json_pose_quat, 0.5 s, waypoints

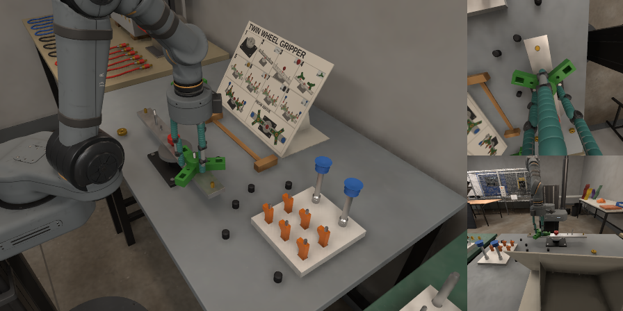R 411 -52 951, 0 1 -100, -86 -51 0, 53. Base. Camera 106 -686 1523, 43 65 -63, 83 -56 0
{"arm": {"position": [0.411, -0.052, 0.951], "rotation": [0.002, -0.870, 0.494, 0.002], "gripper": 0.053}, "base": [0.000, 0.000, 0.000]}

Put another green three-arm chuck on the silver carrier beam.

{"arm": {"position": [0.419, -0.035, 0.994], "rotation": [0.006, -0.874, 0.486, 0.001]}}
